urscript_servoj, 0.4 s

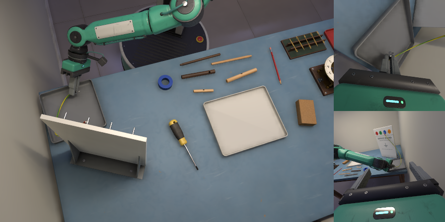R joints -15 23 43 125 -82 74 -46, 439 -403 304, 74 65 -18, 66 -75 -4, 110. L joints 60 -12 -96 52 -164 64 171, 701 -166 40, 73 3 -69, 68 -14 72, 6. Torso joints 741. Camera 1024 225 1039, -34 -4 -94, -31 95 7
servoj([-0.2582, 0.4051, 0.7423, 2.1884, -1.4370, 1.2842, -0.8116]) # right
rq_move(0) # right
servoj([1.0446, -0.2008, -1.6817, 0.9087, -2.8622, 1.1239, 2.9819]) # left
rq_move(242) # left
set_torso([0.741])

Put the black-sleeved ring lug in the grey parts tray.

servoj([1.0442, -0.2017, -1.6818, 0.9073, -2.8618, 1.1236, 2.9807]) # left
rq_move(184) # left
